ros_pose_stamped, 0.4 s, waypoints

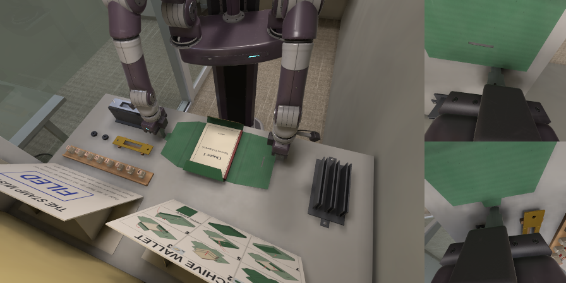R 370 -305 13, -2 -4 -100, 95 -31 -1, 0. L 483 146 13, 3 5 -100, -94 34 -1, 0. Base. Camera 873 -5 722, -54 -11 -83, -3 99 -11
right_pose: {position: {x: 0.3702, y: -0.3045, z: 0.0131}, orientation: {x: 0.810, y: 0.586, z: -0.020, w: 0.010}}
right_gripper: {position: 0.0000}
left_pose: {position: {x: 0.4831, y: 0.1460, z: 0.0128}, orientation: {x: -0.575, y: 0.817, z: 0.012, w: 0.026}}
left_gripper: {position: 0.0000}
base: {forward: 0.0000, left: 0.0000, turn_left: 0.000}

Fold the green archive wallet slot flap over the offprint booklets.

right_pose: {position: {x: 0.3737, y: -0.2956, z: 0.0157}, orientation: {x: 0.810, y: 0.586, z: -0.016, w: 0.008}}
left_pose: {position: {x: 0.4832, y: 0.1460, z: 0.0120}, orientation: {x: -0.575, y: 0.817, z: 0.012, w: 0.026}}
base: {forward: -0.0001, left: 0.0000, turn_left: 0.000}
